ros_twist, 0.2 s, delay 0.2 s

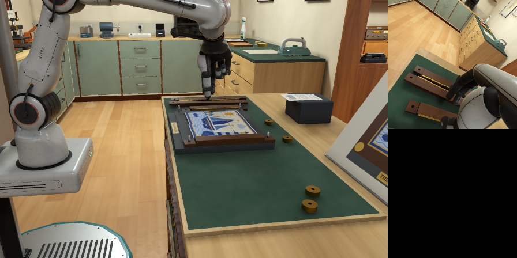R 617 54 82, 2 -1 -100, 23 97 0, 39, tips 21 36 176, 33 97 178, 9 96 178, -14 57 94, -30 55 84. Base. Camera 428 -999 346, 12 93 -36, 99 -13 1

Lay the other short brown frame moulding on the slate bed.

twist: {linear: {x: -0.003, y: -0.005, z: -0.002}, angular: {x: 0.00, y: -0.02, z: 0.17}}
gripper: {position: 0.039}
thumb: {thumb_x: 0.000, thumb_y: 0.000, thumb_z: 0.000}
index: {index_x: 0.000, index_y: 0.000, index_z: 0.000}
middle: {middle_x: 0.000, middle_y: 0.000, middle_z: 0.000}
ring: {ring_x: 0.000, ring_y: 0.000, ring_z: 0.000}
little: {little_x: 0.000, little_y: 0.000, little_z: 0.000}
cmd_vel: {linear: {x: 0.000, y: 0.000}, angular: {z: 0.00}}
